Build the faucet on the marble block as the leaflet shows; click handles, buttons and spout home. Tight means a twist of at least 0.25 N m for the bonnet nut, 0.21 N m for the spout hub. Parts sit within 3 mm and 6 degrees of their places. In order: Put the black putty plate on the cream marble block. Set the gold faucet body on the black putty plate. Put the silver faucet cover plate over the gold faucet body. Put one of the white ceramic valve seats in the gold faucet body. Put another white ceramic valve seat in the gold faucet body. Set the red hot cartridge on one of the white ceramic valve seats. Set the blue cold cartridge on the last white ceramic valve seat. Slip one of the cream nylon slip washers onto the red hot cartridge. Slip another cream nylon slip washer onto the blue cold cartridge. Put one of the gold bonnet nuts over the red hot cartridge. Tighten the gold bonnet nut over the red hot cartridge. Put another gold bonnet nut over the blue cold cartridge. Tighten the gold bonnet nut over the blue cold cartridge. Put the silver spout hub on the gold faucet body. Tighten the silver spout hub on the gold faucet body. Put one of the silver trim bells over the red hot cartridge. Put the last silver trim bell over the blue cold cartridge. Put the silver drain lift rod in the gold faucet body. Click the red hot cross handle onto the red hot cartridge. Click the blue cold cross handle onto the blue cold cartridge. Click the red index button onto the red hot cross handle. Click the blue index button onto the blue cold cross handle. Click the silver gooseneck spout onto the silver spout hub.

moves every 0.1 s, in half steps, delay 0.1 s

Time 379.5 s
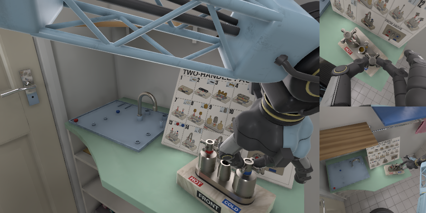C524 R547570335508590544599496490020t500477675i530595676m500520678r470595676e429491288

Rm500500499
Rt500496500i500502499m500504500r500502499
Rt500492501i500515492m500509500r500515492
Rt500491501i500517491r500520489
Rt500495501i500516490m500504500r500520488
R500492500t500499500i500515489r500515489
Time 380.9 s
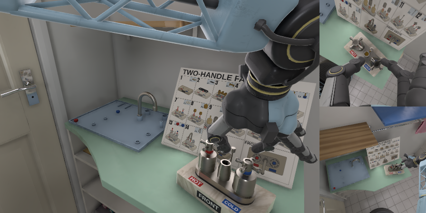C524 R541562341509591540599495489051t500462676i530624657m500536678r470622660e422489287

R446496554491500497500t500488500m500511500
R444498553491500497500t500487500m500512500
R442502554490502499500t500487500m500512500
R442506554490502499500t500487500m500512500
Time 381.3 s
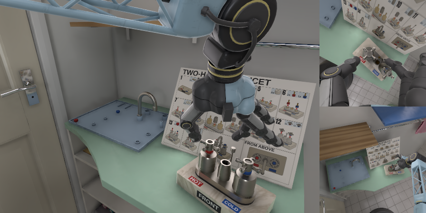C524 R531562351511593534599492489074t500450676i530624657m500548678r470622659e416487286

R441508552490500499500t500488500m500512500
R440508554490500499500t500488500m500511500
R442510554490502499500t500488500m500511500
R442512552490502499500t500487500m500511500
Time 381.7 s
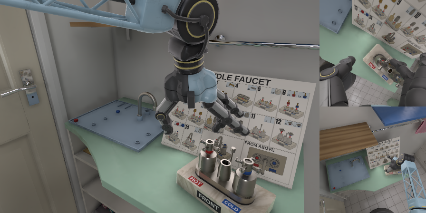C524 R516564364513596526599490488107t500434676i530624657m500564678r470622659e409486286

R441514552490500499500t500488500m500511500
R441514552490500499500t500488500m500511500
R441514552490502499500t500489500m500511500
R441516550490502499500t500489500m500511500
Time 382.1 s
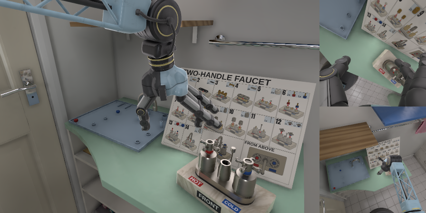C524 R503567375515597518598487488135t500420676i530624657m500579678r470622659e407486287

R441516550490500499500t500493501
R443516551490500499500t500495500
R442516552490502499500
R441518552490502499500
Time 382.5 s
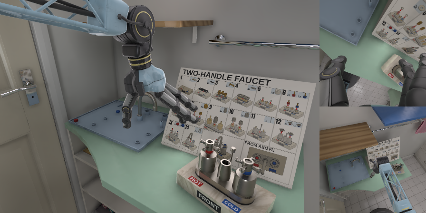C524 R492570384516598511598485488152t500411677i530624657m500588678r470622659e406487290

R441518552490500499500
R441516550490500499500
R441516550492502499500
R443518551492502499500
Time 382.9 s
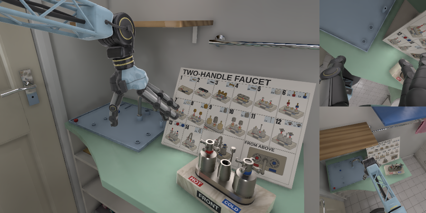C524 R478574397518598503598483488152t500410676i530624657m500588678r470622659e407488298

R442518552490500499500
R441516552490500499500
R441516550490502499500
R443516551490502499500
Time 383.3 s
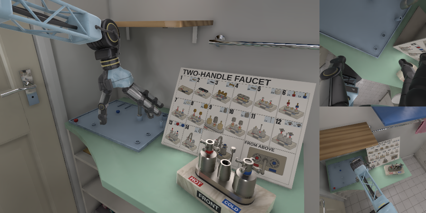C524 R467577406519598496597481488152t500410676i530624657m500588678r470622659e407490306

R442516552490502499500
R442514552490502499500
R441514552491500501500
R442512552491500501500
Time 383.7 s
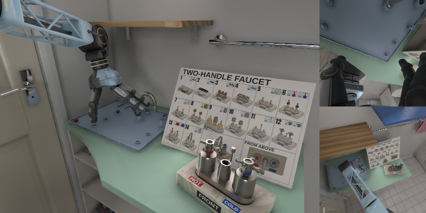C524 R453580419520597487597478488152t500410676i530624657m500588678r470622659e406495320

R442510552490502499500
R442510554490502499500
R442508552490502499500
R447504552491502501500e501536561
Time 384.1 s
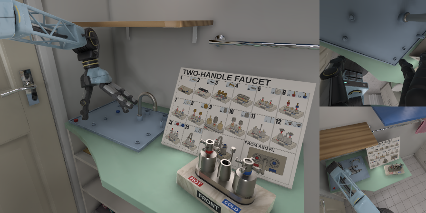C524 R440582430520596480597477488152t500410676i530624657m500588678r470622659e404501334

R446502554491502501500e509538560
R452502549491500501500e510540558
R454502544493500502500e509538554
R463504536494502500500e506536546
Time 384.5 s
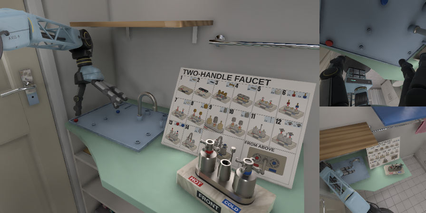C524 R428583441520594474597476489152t500410676i530624657m500588678r470622659e406510346

R472506528496502501500
R478510522496500501500
R487514515e506518521
R494514506e511510510
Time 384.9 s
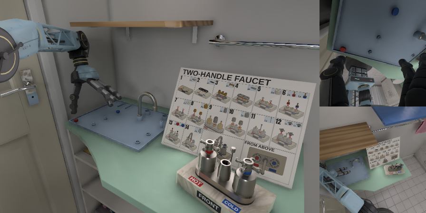C524 R422584447520593470596476489152t500410676i530624657m500588678r470622659e406515353

Re506502502
hold
hold
hold
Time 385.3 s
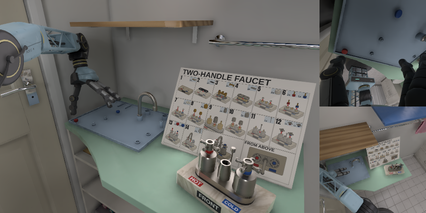C524 R422585448520593470596476489152t500410676i530624657m500588678r470622659e407516353

hold
R501510503
R501520503
R501524503
R500520500
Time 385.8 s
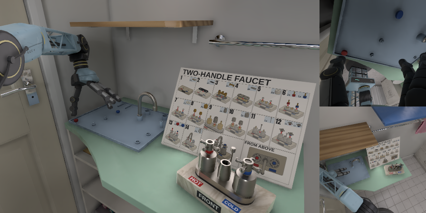C524 R422588448520593470596476489152t500410676i530624657m500588678r470622659e407516354

R500514500
R500508500
hold
hold
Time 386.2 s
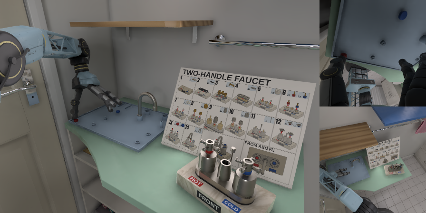C524 R422591448520593470596476489152t500410676i530624657m500588678r470622659e407516354

hold
R501500498
R501502498
R504502499
R510504501
R516504503
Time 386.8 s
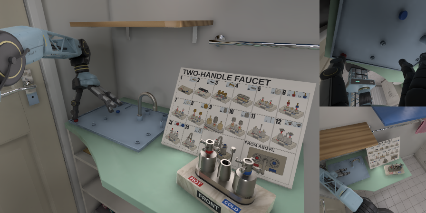C524 R423591448520593470597476489152t500410676i530624657m500588678r470622659e407516354

R522504505
R525504506
R526504504
R524504504499502497500t500506502
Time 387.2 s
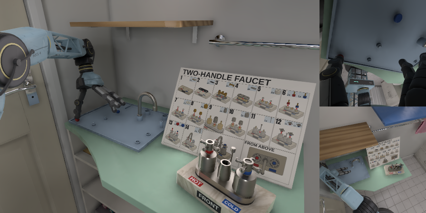C524 R427591449518594470597478489152t500405674i530624657m500588678r470622659e409517355

R522504503t500508503
R516504501499500496500t500509504
Rt500510504
Rt500509504
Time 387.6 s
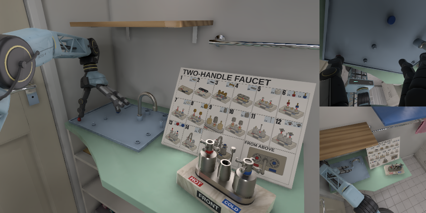C524 R431591450517594470597479488152t500409675i530624657m500588678r470622659e411519356

Rt500507503
Rt500507502
hold
hold
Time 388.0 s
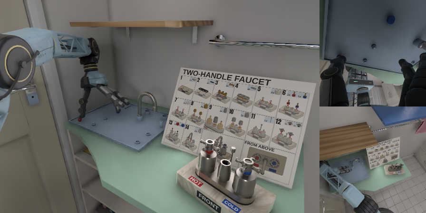C524 R431591450517594470597479488151t500414677i530624657m500588678r470622659e411519356

Rt500501501
Rt500497500
Rt500495499
Rt500495498
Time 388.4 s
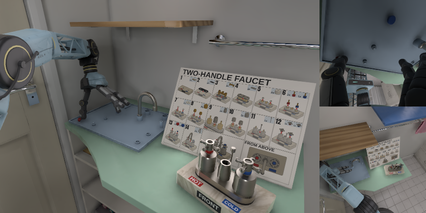C524 R431592450519594470597477489151t500414678i530624657m500588678r470623659e410519356

hold
hold
R500496500
R500494500
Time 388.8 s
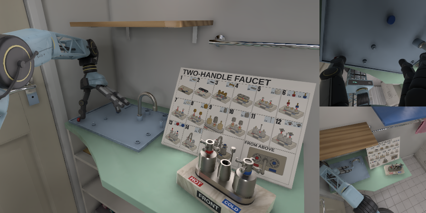C524 R431592450519593470597477489152t500410676i530624657m500588678r470623659e410519356

R500492500
R502494501
R500494500
R503494499
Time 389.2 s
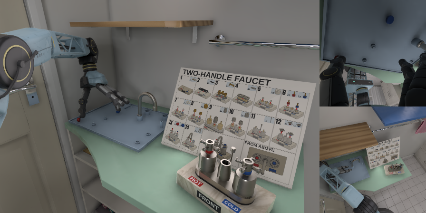C524 R431590450519593470597477489152t500410676i530624657m500588678r470623659e410519356

R504494499
R508498501
hold
R504500501
